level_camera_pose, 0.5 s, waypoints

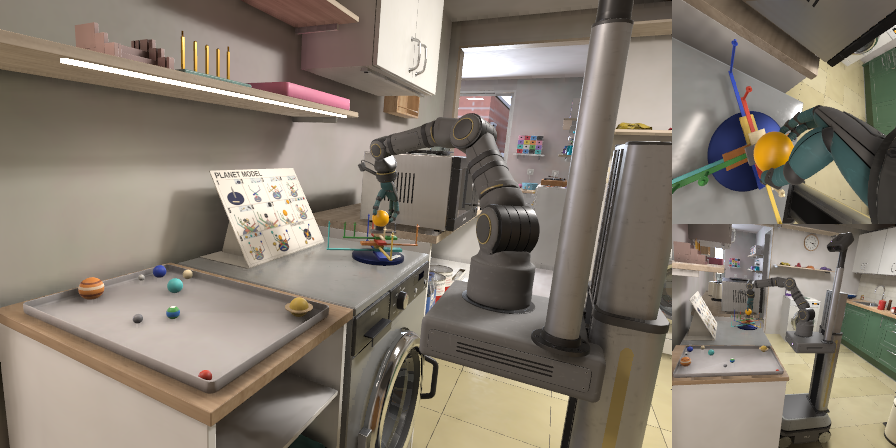R 159 206 1287, -30 93 -21, 75 37 55, 55, tips 10 5 104, 18 73 105, 2 71 105. Base. Camera 348, 1 18 98, 100 -5 0
R540552572470593479575537555055t500500500i500500500m500500500 B500500500

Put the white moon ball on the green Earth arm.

R540550572470593478575537555061t503498500i500502500m501505500
